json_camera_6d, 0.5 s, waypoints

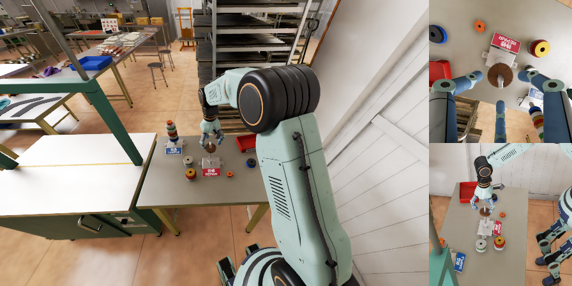R -21 -7 737, -1 69 72, -99 -11 9, 71, tips 0 -44 146, 37 22 147, -38 22 147. Base. Camera 718, 0 -69 -72
{"arm": {"position": [-0.021, -0.007, 0.737], "rotation": [-0.140, 0.715, -0.685, -0.990, -0.107, 0.091], "gripper": 0.071, "thumb": [0.000, -0.044, 0.146], "index": [0.037, 0.022, 0.147], "middle": [-0.038, 0.022, 0.147]}, "base": [0.000, 0.000, 0.000]}

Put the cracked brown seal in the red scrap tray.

{"arm": {"position": [-0.020, 0.022, 0.766], "rotation": [-0.144, 0.762, -0.632, -0.984, -0.181, 0.007], "gripper": 0.072, "thumb": [0.000, -0.044, 0.146], "index": [0.038, 0.022, 0.147], "middle": [-0.038, 0.022, 0.147]}, "base": [0.000, 0.000, 0.000]}
